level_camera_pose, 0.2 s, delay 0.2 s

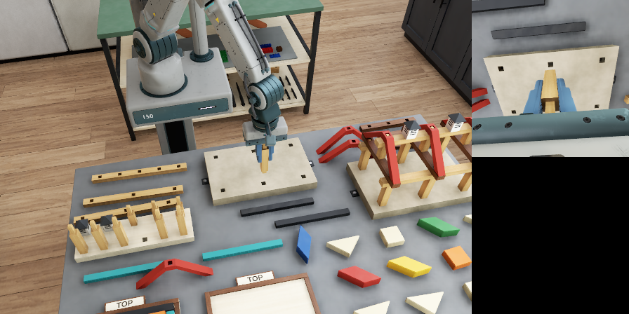R 51 817 774, 0 100 0, -98 0 -19, 19. Base. Camera 1816, -3 73 69, 100 4 0
R513704443500600500402500481019 B500500500

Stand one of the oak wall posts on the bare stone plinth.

R513713443500600500402500481000
